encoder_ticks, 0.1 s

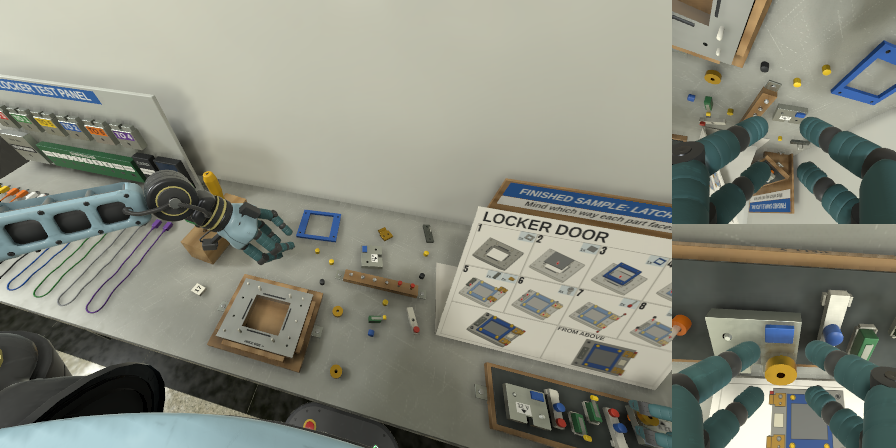R joints 42 120 -86 124 87 -29 -87, 280 -493 66, 29 2 -96, -7 100 0, 30, tips 18 -24 131, 19 22 131, -19 23 131, -19 -23 131. L joints 68 89 -83 130 -80 42 58, 407 209 161, 29 -57 -77, 89 46 0, 21, tips 19 18 131, 19 -19 131, -19 -18 131, -19 18 131. Torso joints 768. Base. Camera 124 19 613, 61 16 -77, 25 -97 0
2526,3410,1070,3454,3035,1724,1056,30,18,-24,131,19,22,131,-19,23,131,-19,-23,131,2819,3063,1100,3522,1137,2528,2709,21,19,18,131,19,-19,131,-19,-18,131,-19,18,131,768,0,0,2048

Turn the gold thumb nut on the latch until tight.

2537,3360,1097,3377,3093,1685,1002,28,18,-23,131,19,23,131,-19,23,131,-19,-23,131,2820,3059,1100,3517,1137,2529,2710,21,19,18,131,19,-19,131,-19,-18,131,-19,18,131,768,0,0,2048
